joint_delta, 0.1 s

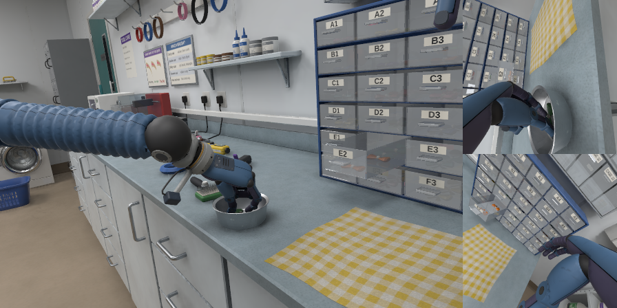R joints 121 25 -77 93 78 -98 66, 731 9 340, 0 0 -100, 100 0 0, 116, tips 15 -27 139, 23 111 142, 6 111 142, -11 111 137. L joints -40 109 47 120 60 -46 15, 721 440 22, 34 36 -87, -79 61 -5, 16, tips 16 -17 144, 15 -59 142, 6 -36 70, -9 -34 62. Torso joints 241. Camera 364 -133 312, 51 83 -23, 84 -54 -10

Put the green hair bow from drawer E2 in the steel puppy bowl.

L500500500500500500500497t499499500i500501500m501501500r500500500
